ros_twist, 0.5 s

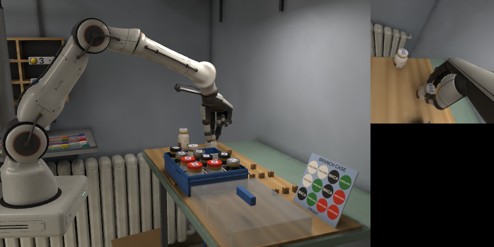R 644 386 97, 0 0 -100, 47 88 0, 29, tips 21 40 177, 34 91 178, 9 90 177, -14 57 92, -30 56 83. Base. Camera 492 -1003 446, 3 98 -21, 100 -3 -1

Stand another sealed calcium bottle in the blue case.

twist: {linear: {x: 0.000, y: 0.000, z: 0.075}, angular: {x: 0.00, y: 0.00, z: 0.00}}
gripper: {position: 0.013}
thumb: {thumb_x: 0.002, thumb_y: 0.004, thumb_z: -0.002}
index: {index_x: -0.001, index_y: -0.002, index_z: -0.001}
middle: {middle_x: 0.000, middle_y: -0.002, middle_z: -0.001}
ring: {ring_x: 0.000, ring_y: 0.002, ring_z: -0.012}
little: {little_x: 0.000, little_y: 0.004, little_z: -0.010}
cmd_vel: {linear: {x: 0.000, y: 0.000}, angular: {z: 0.000}}
